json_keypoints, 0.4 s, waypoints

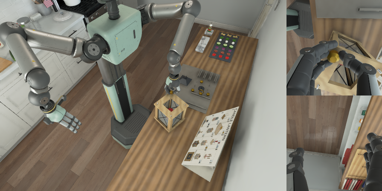R 201 -593 424, 1 0 -100, 91 41 1, 126, tips 0 -75 145, 23 74 147, 0 74 147, -23 74 147. L 451 50 224, -3 4 -100, 99 11 -3, 18, tips 0 18 144, 23 -2 145, 0 -18 147, -23 -9 146. Base. Camera 810 -639 1188, -41 44 -80, 78 62 -6
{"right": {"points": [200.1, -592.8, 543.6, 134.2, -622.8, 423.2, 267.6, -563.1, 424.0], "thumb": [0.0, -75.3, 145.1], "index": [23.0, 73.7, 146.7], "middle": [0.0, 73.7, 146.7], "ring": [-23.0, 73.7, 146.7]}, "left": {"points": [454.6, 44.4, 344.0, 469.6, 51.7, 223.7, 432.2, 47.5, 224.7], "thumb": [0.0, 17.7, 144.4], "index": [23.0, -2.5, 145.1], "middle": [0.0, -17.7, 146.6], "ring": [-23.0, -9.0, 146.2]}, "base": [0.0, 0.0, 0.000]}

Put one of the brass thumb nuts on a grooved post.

{"right": {"points": [200.7, -592.9, 543.4, 134.7, -622.9, 423.1, 268.0, -563.2, 423.8], "middle": [0.0, 73.6, 146.8], "ring": [-23.0, 73.6, 146.8]}, "left": {"points": [454.1, 38.4, 343.3, 465.1, 36.8, 223.3, 449.9, 54.1, 223.9], "thumb": [0.0, 10.0, 141.7], "index": [23.0, -2.6, 144.6], "middle": [0.0, -8.7, 143.6], "ring": [-23.0, -4.2, 144.5]}, "base": [0.2, 0.1, 0.000]}
